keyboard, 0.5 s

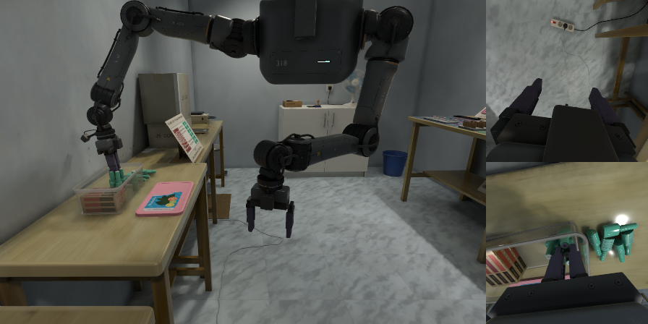R -500 328 1009, 12 99 1, -4 0 100, 14. L 67 394 665, 0 100 0, -95 0 31, 94. Base. Camera 408, 0 29 96, 100 1 0

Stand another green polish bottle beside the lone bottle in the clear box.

R> z9
